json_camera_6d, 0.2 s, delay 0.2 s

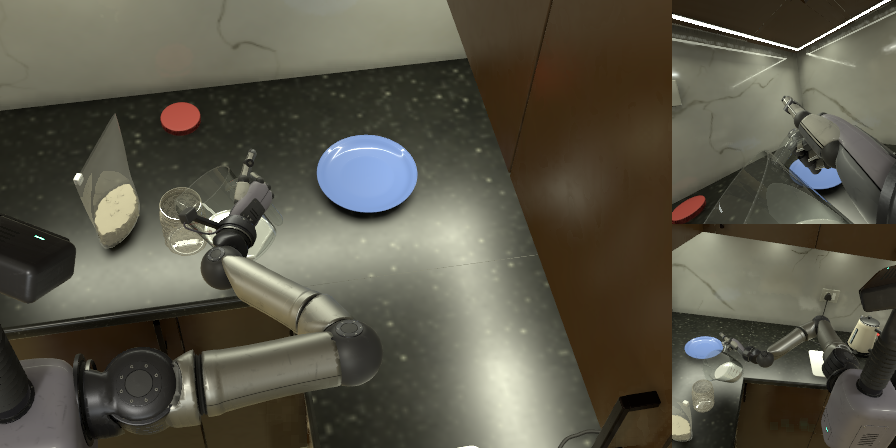R -162 -82 1646, -33 -50 80, 82 -57 -1, 0, tips 55 80 67, 19 36 51, 5 38 48, -10 39 48. Camera 1490, 1 -60 -80
{"arm": {"position": [-0.162, -0.082, 1.646], "rotation": [-0.468, -0.652, -0.596, 0.819, -0.574, -0.015], "gripper": 0.000, "thumb": [0.055, 0.080, 0.067], "index": [0.019, 0.036, 0.051], "middle": [0.005, 0.038, 0.048], "ring": [-0.010, 0.039, 0.048]}}

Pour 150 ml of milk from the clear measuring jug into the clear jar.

{"arm": {"position": [-0.163, -0.083, 1.645], "rotation": [-0.475, -0.656, -0.587, 0.817, -0.576, -0.018], "gripper": 0.000, "thumb": [0.054, 0.081, 0.067], "index": [0.019, 0.037, 0.048], "middle": [0.005, 0.040, 0.046], "ring": [-0.010, 0.040, 0.046]}}
